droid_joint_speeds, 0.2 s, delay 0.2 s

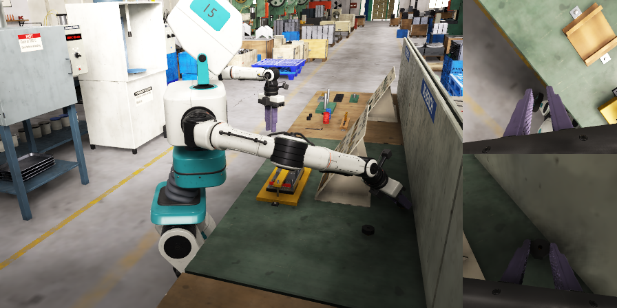R joints 90 44 -112 73 -94 21 14, 720 -255 31, 69 29 -67, 39 -92 0, 36. L joints 129 76 -123 116 -80 91 -107, 378 372 117, 0 0 -100, 58 -81 0, 26. Torso joints 344. Base. Camera 82 -1355 668, 5 93 -36, 100 -7 -3

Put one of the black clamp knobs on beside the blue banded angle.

[0.15, 0.75, 0.06, 0.68, 0.18, 0.11, -0.49, 0.79, 0.00, 0.00, 0.00, 0.00, 0.00, 0.00, 0.00, 0.80, 0.000, 0.000, 0.000, 0.00]
